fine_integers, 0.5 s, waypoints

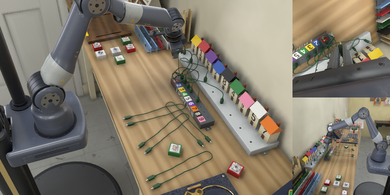R 610 121 1002, 20 26 -94, 13 95 29, 11. Base. Camera 117 -913 1848, 24 68 -70, 94 -33 0
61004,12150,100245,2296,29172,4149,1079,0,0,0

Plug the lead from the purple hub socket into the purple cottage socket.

70807,10865,98692,-1339,24564,1414,0,-5,1,-5
